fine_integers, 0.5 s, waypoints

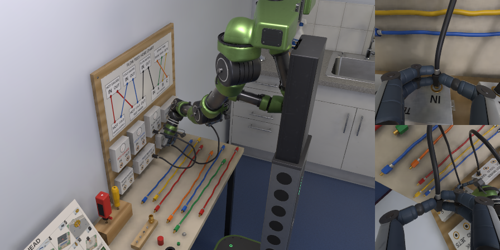R 344 -207 1033, 44 24 -87, 41 80 43, 7, tips 0 -10 126, 12 13 131, -12 14 132. L 530 -96 918, 19 -9 -98, 8 99 -7, 7, tips 0 10 126, 12 -13 131, -12 -14 132. Base. Camera -260 1354 2106, 36 -76 -54, -91 -42 -1
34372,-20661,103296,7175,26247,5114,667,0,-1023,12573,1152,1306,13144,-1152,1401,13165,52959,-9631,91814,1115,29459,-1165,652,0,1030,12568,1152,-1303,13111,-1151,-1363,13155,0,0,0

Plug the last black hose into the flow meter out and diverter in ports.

34433,-20658,103278,7181,26255,5113,0,0,18,12012,1151,21,12413,-1151,129,12431,54510,-9668,91917,1071,29440,-1186,0,0,-554,11475,1152,400,12013,-1151,443,12054,-2,3,1
